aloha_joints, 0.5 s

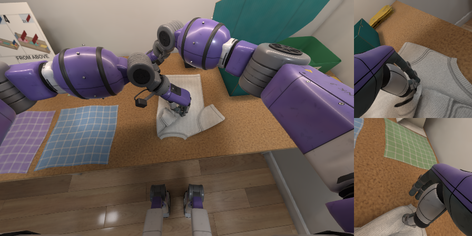R joints 105 7 -83 62 82 -51 -13, 601 118 45, 0 0 -100, 43 90 0, 40, tips 15 19 124, 21 74 126, 4 74 126, -13 75 122. L joints 103 39 -91 113 84 -49 -20, 412 -9 35, 0 0 -100, 0 100 0, 0, tips 17 -52 120, 23 -59 127, 3 -46 122, -12 -47 122. Torso joints 364. Base. Head 0 62. Camera 170 0 444, 47 0 -88, 0 -100 0
[1.799, 0.675, -1.584, 1.970, 1.468, -0.855, -0.343, 0.00, 0.017, -0.052, 0.120, 0.023, -0.059, 0.127, 0.003, -0.046, 0.122, -0.012, -0.047, 0.122, 1.835, 0.118, -1.449, 1.078, 1.423, -0.882, -0.227, 0.41, 0.015, 0.019, 0.124, 0.021, 0.074, 0.126, 0.004, 0.074, 0.126, -0.013, 0.075, 0.122, 0.364, 0.000, 0.000, 0.000, 0.000, 1.083]

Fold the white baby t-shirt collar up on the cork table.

[1.803, 0.675, -1.582, 1.973, 1.469, -0.857, -0.341, 0.00, 0.021, -0.081, 0.099, 0.019, -0.028, 0.112, 0.004, -0.041, 0.118, -0.012, -0.047, 0.122, 1.809, 0.121, -1.491, 1.075, 1.422, -0.829, -0.228, 0.42, 0.015, 0.019, 0.124, 0.021, 0.074, 0.126, 0.004, 0.074, 0.126, -0.013, 0.075, 0.122, 0.363, 0.000, 0.000, 0.000, 0.001, 1.083]
